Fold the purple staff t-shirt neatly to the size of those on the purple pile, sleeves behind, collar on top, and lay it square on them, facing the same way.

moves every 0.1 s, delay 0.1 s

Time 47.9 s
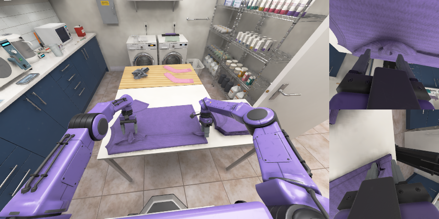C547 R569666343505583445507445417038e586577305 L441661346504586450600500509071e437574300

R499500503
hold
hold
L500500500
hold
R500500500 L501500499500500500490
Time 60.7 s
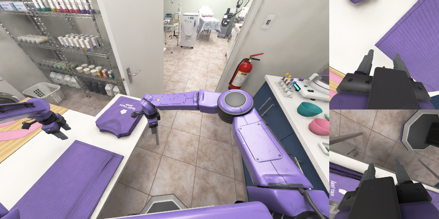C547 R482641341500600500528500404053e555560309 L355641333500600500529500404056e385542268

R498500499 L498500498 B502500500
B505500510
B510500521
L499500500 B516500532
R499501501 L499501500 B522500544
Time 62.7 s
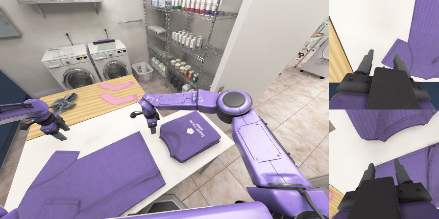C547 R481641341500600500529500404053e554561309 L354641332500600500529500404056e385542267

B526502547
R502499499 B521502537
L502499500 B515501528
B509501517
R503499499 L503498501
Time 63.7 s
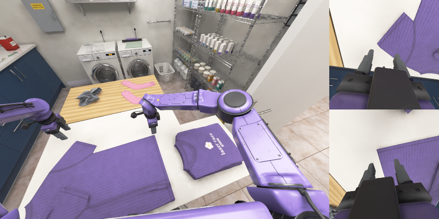C546 R481641341500600500529500404053e554561309 L355641333500600500529500404056e385542268

R500505500 L500504500 B500500500
R500509500500500500497 L500509499
R499515500 L499515499
R498519501 L498519499
R497522501 L498522499
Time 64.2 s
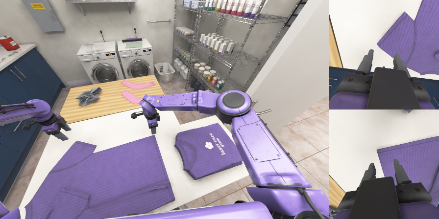C546 R481643341500600500529500404050e554562309 L354643333500600500529500404056e384543269

R497524502 L498524498
R497525501 L498525498
R498527501500499500500 L498526498500499500500
R497528502 L498527498
R497529502500499500497 L498528498
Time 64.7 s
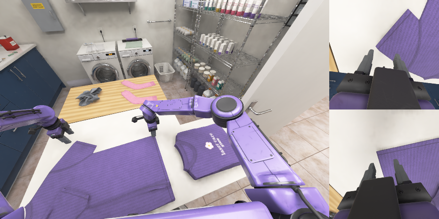C546 R480652342500600500529500404050e552567310 L354652332500600500529500404056e384549271

R497529502 L498529498
R497528502 L498528498500500500497
R498527501 L498527499
R498526501 L498526498
R498524501 L498524499
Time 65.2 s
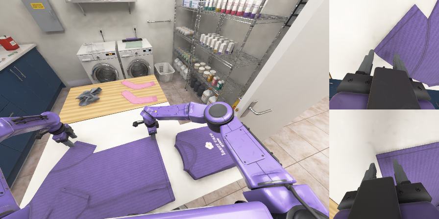C547 R479663343501600500530499405047e548575309 L353664332500600499530499405053e383556274

R498523501 L498523498501499500500
R498520501 L498520499
R498517501 L499517499
R499511501 L499511499
R499506500500499501500
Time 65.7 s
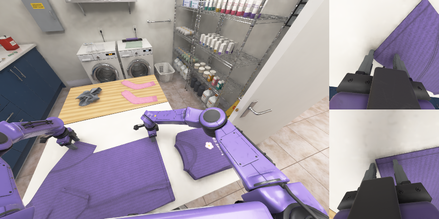C547 R478672343501600500530500405047e545581308 L352672331501600500530500405053e383563276

R500503500500499501497
hold
R500503500500500500500
hold
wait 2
R500503500501500500496 L500503499499500500493
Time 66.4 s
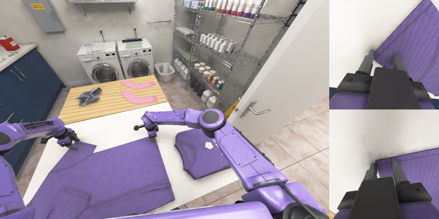C546 R478673343500600499530499405044e544582308 L352673332500600500531500405052e383564276

R500503499501500500490 L501503497499500500490
R500503498 L501503496499500500494
R501503498500500500496 L501503496500500500490
R501503497 L501503495
R501503497500500500495 L501504495500500500495
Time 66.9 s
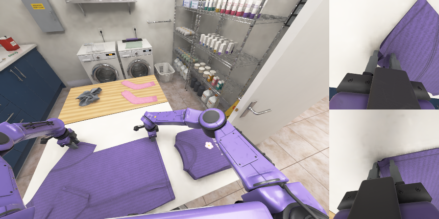C546 R478673343500600500530500405030e545581309 L352673331500600500531500405033e383563276

R501503496 L502503494
R501503496500500500496 L502503494499500500494
R501503496 L502503494
R501503496500500500495 L501504494499500500493
R502503496 L501503494
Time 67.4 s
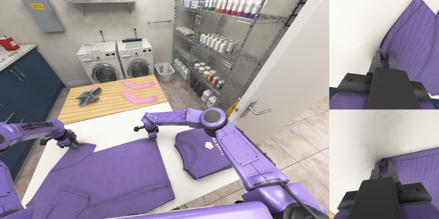C546 R478673342500600500530500405020e546581309 L353673329500600500531500405022e382561275

R502503497 L501503494
hold
R501503498
hold
R500503499500500500492 L500503498500500500493
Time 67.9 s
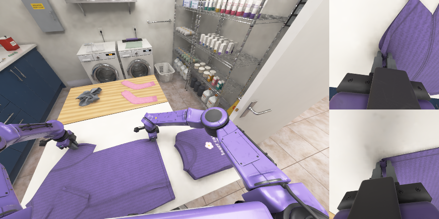C546 R479673340500600500530500405015e547580309 L353673327500600500531500405015e382560274

R500503499500500500492 L500503499500500500493
R500503499500500500493 L500503499500500500493
hold
hold
hold
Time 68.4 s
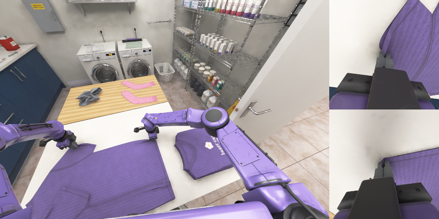C546 R479673340500600500530500405006e547580309 L353673327500600501531501405004e382560274

R500503501500500500490
hold
hold
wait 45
L500504499e496504497
Le491506490
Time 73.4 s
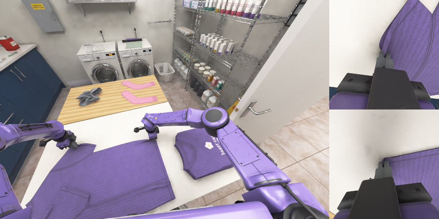C546 R479673340500600500530500405003e547580309 L353673327500600501530501405004e382560274

Le486510485
Le484512481
Le483515479
Le484517480
Le485519480
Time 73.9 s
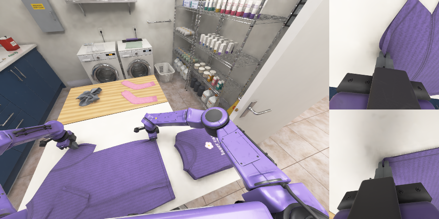C546 R479673340500600500530500405003e547580309 L353673327500600501530501405004e377563269

Le487519482
Le487522481
Le490522483
Le492522484
R500502500e501501500 L499502499e493518485
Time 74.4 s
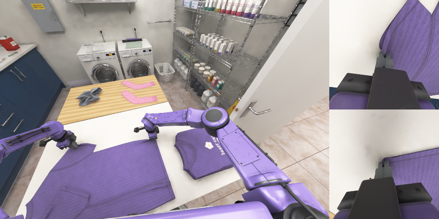C546 R479673340500600500530500405003e547580309 L353673327500600501531501405004e372569262

R500500500e502499500 L500498498
R501498499e502498501 L500495496
R501496499e502496501 L500491495
R502494498 L502488494
R502492497 L503485493
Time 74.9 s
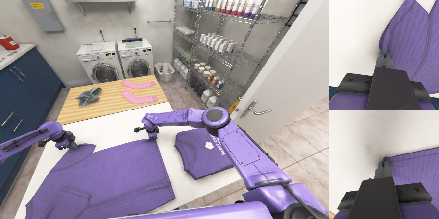C547 R480672339500600500530500405003e548580309 L354671326500600500531500405004e370573256

R502491496 L504485491
R502491496 L504484489
R501492495 L504484488
R501492495 L504484487
R502491494501500501500 L505483485501500500500
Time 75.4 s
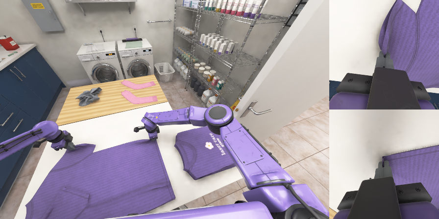C547 R480669338500600500530500405003e550577309 L355665322500600500531501405004e368571249

R503490493503500501500 L506483483502500500500
R503490492505500502500 L507482480503500501500
R503490491507500502500 L508481477503500501500
R503491490507500502500 L509481474504500501500
R504491489507500502500 L509482472504500501500
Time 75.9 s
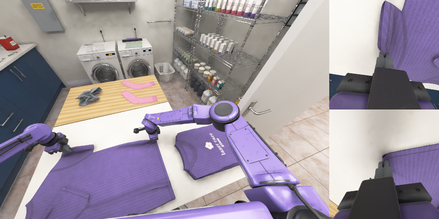C547 R481665335498600506530506405003e553573310 L357658315499600504530504405004e365572237

R504492489507500502500 L510484471505500502500
R504493488508500503500 L511485469505500502500
R505494488508500503500 L511486468506500502500
R505495487509500503500 L512486466507500502500
R505495486509500503500 L512488464507500502500
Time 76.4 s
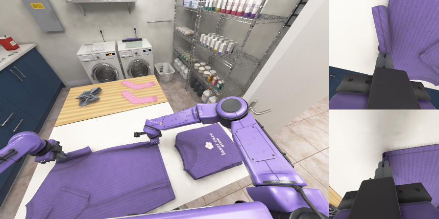C547 R482662331495599516530517406003e558569310 L361652303496599511530512405004e365580216

R504496486509500503500 L513490463508500503500
R504496486509500503500 L512492462508500503500
R505498486509500503500 L512495463508500503500
R506499486509500503500 L512497464508500502500
R505500485510500503500 L512500465508500502500
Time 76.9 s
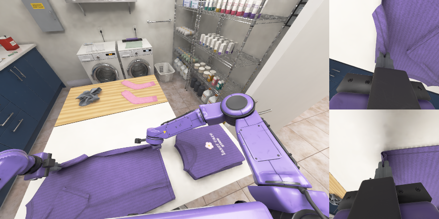C546 R484661325491596528529530409003e561565310 L366648288493597522529523407004e374590195

R505502485510500503500 L512503466508500502500
R505502485511500503500 L511505466508500503500e541502456
R505503486511500503500 L511506468508500503500e540493458
R504503487510500503500 L511506469508500503500e536479461
R504503488510500504500 L510507470508500503500e528459467
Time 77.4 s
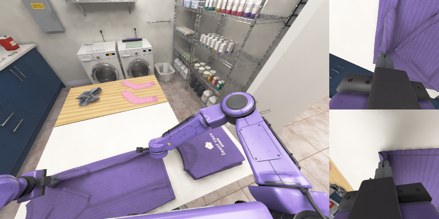C546 R486662320487590541528543414003e560563310 L370650275490594533529535411004e389593176

R504503488509500503500 L509507472507500503500e517439475
R504504489509500503500 L508508474507500502500e507423486
R503504490508500503500 L508509476506500502500e502424495
R503505491507500503500 L507510477506500502500e500432504
R502504492507500502500 L507511479506500502500e500445507
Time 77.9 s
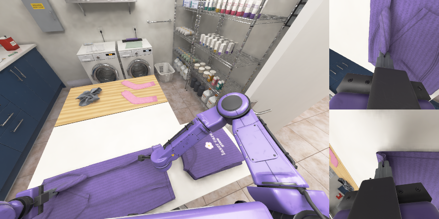C546 R487663316484585551526553419003e558564310 L373653266487590541528543414004e396572167

R502504492507500502500 L507512480506500501500e500457508
R502504493507500502500 L507512482505500501500e500469507
R502504493506500502500 L506513483505500501500e500479506
R502505494505500502500 L505512484505500502500e501486504
R502504495504500502500 L505510487e501491502
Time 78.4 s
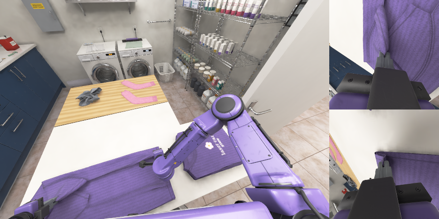C546 R488665312481579559524561425003e554565310 L375658257484586548527550418004e396555170

R501503497503500501500 L504506492
hold
R500500500
hold
hold
hold
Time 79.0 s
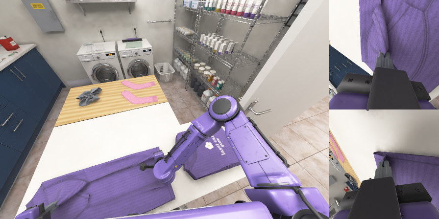C547 R488666311481577561523564427003e552566309 L377660255483585550526553419004e397553170

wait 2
R501500499 L501501498499500499500
R501500498 L502502495497500499500
R502500496499500500500 L503502493495500498500
R502500495 L503502491494500498500
R502501494 L504503490493500497500
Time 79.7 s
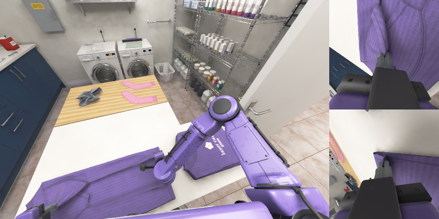C546 R489666311481577561523564427003e552566310 L377661253484587547527550417004e396551171

R502501493499500500500 L504503489492500497500
R502501493499500499500 L504503488491500497500
R502501493 L504503488491500497500
R502500494499500499500 L505503488491500497500
R502500494 L504503489492500497500
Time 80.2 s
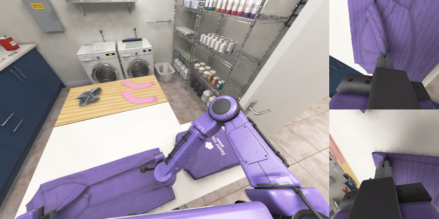C547 R489666308481578560524563426003e551567309 L378662249488592537528539413004e392545176

R502500494499500500500 L504502490493500498500
R502500495499500500500 L503502491494500498500
hold
hold
hold
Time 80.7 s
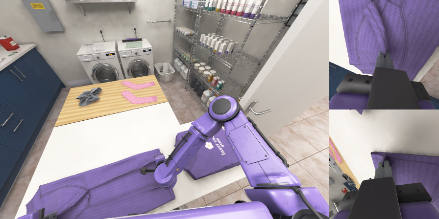C547 R490666306481579559524562425003e551567309 L380663245491595530529531410004e390541181

hold
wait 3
R500500500498500500510 L500500500499500500505
R500500500497500499514 L500500500498500499513
R500500500495500499500 L500500499497500499500
R500500500495500498509 L501501499496500499509
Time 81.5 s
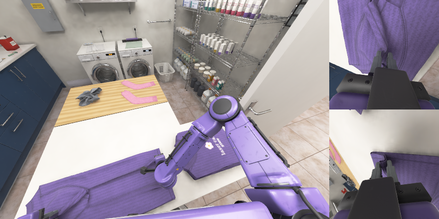C546 R490666306482580557524560424017e552566310 L380663245491595529530530409017e389541182

R501500500495500498500 L501501499496500499500
R500500499494500498504 L501502499496500499504
R501500499493500498500 L500502498495500498500
R501501498490500497500 L501503498494500498500
R501502498488500496500 L501504497492500498500
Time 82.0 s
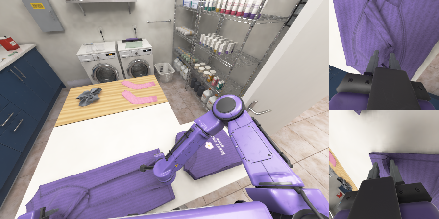C546 R490666306484584551526554420030e555566310 L380663245492597524530525408030e387540186

R501503497487500496504 L501506496491500497504
R501504496486500496500 L501507495490500497500
R501505495485500496500 L502508493490500497500e487499522
R501505495485500495500 L503507492490500497500e488500520
R502505495486500495500 L503506492490500497500
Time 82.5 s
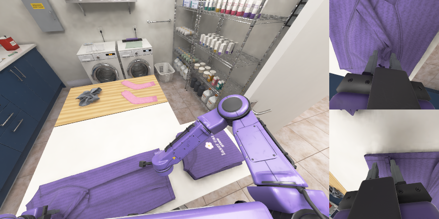C547 R491667305488592538528540413034e560567310 L380665243496599513531514406034e382539192

R502504494487500496500 L503505491491500497500
R503504493488500496500 L504505490491500497503
R503503491489500497500 L504504487492500497500
R503503491489500496500 L505504486492500497500
R503502490489500497500 L505503485492500497500
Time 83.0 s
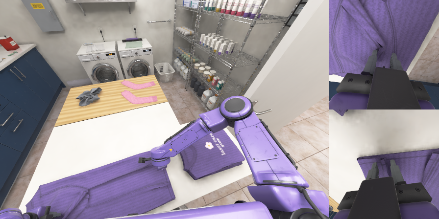C547 R491669302494598519530520407034e562568310 L381668239500600499531499405037e379540198

R503502490489500497500 L505502485491501497500
R504502489491500497500 L504501485492500497500
R504502489493500498500 L504500485492500497500
R504501489495500498500 L505500484493500498500
R504501489496500499500 L505500484492500498500
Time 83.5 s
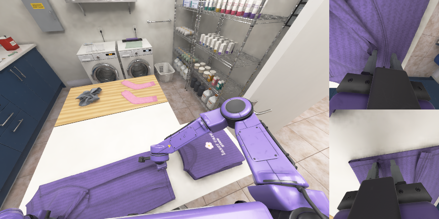C547 R493670298498600506530507405034e563570310 L383668233504599489531488406037e378540201

R504501488496500499500 L506500484492500498500
R504501488496500499500 L506500484492500497500
R504500488 L506500483493500497500
R504500488498500499500 L506500483493500497500
R504500488 L506499482493500498500
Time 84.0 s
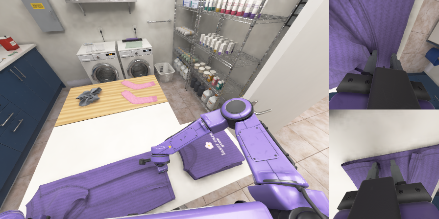C547 R494670294499600501530501405034e563570310 L385668227507597479530477407037e377539202

R504499488 L506499481492500498500
R504499488 L506498482492500498500
R504498489 L506498483492500497500
R503498491 L505497487493500498500
R502496493 L504496490494500498500
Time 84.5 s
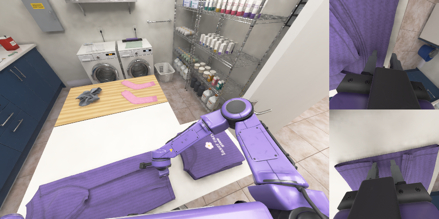C547 R495670289500600500530500405034e563570310 L387668220510595469529467410037e377539204

R502491494 L502491493494500498500
R502485496 L502487495495500498500
R502477497 L501480496495500498500
R501471497 L501475497495500498500e512482499
R501464498 L501469498495500498500
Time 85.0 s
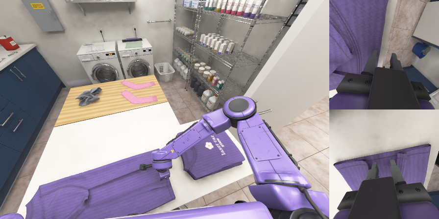C547 R496667287500600500530500405034e565568310 L388665217512592462528460413037e378537204

R501463498 L501468498495500498500
R500471499 L501475499
R500483500 L501486499
hold
hold
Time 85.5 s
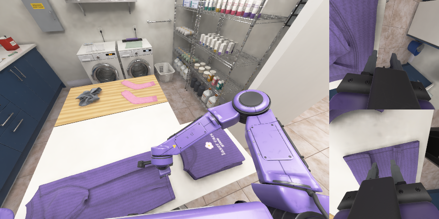C546 R496654286500600500530500405034e567560309 L388654217514589457527455415037e383530203

hold
hold
hold
B496500508
B490500521
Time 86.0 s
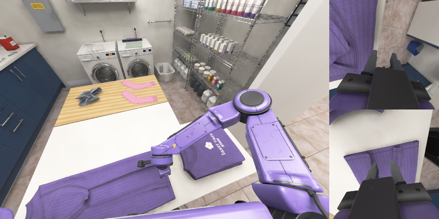C547 R496653286500600500530500405034e568560309 L389654216514589457527454415037e383530203

L500500498 B482499538
R499499497 B475499553
B469498564
R499499497 L500500497 B466498571
R500500499500499500500 B464498575
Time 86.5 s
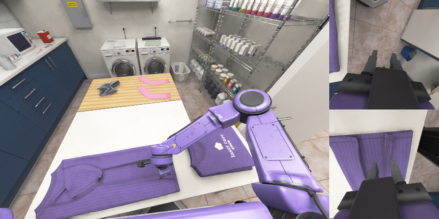C547 R496653286500600500530500405034e570560308 L389654216514589456527454415037e383530208

B464497575
B465498574
B468498566
B473498555
R501500501 B479499543
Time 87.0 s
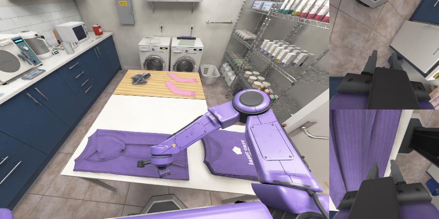C546 R496653287500600500531500405034e570560309 L389654216514589457527454415037e384530207

B486499527
hold
R502501502500501500500 L501499503
L500500503
R501500501
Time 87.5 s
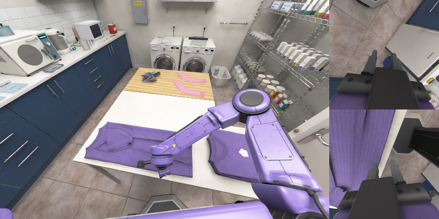C546 R496654286500600500531500405034e567560309 L389654216514589457527454415037e384530202

R500499499500500500500
hold
hold
hold
hold
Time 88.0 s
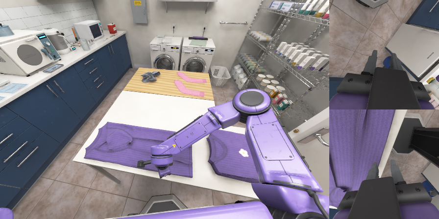C546 R496653286500600500531500405034e568560309 L389654217514589457527454415037e383530203

R504500505500497500503 L502500513501498501500
R508501509500495500500 L504500525503495502500
R512501514500492500500 L506500537505493503500
R514502517500491500500 L507499542505492504503
R516502519500490500500 L509499545506491504500
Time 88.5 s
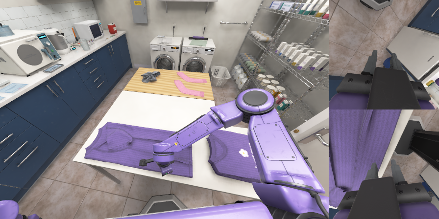C546 R498654289500600500535500406037e570559309 L389654222514590459531457415037e382531204

R516502520500489500503 L510499546506490504500
R517502521500488500500 L511500547506490504500
R518503521500488500500 L511500547507490505504
R518503523500488500500 L512500548507489505500e487514514
R519503524500487500500 L513500548507489505500
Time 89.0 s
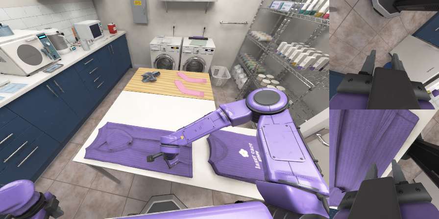C546 R505655297500600500550500413040e577558307 L394654242513594469546466418044e377536207

R519502524500487500500 L515500548507489505500
R520503524500486500504 L515500548507489505504
R520503524500486500500 L516500548508488505500
R520503525500486500500 L516500548508488505500
R521503526500486500500 L517500547508488505500
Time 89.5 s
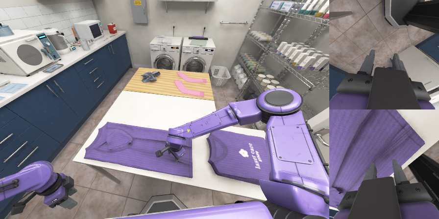C546 R513656306500600500565500424044e583556304 L399654261510597480560477423048e372543212

R521503526500486500500 L517500546508488506504e485534514
R521503526501486500500 L518500545509487506500e486540512
R521502526500486500504 L518499544509487506500e488544514
R521502526500486499500 L518499542509487506500e490546516
R521502526500486499500 L517499541508487506503
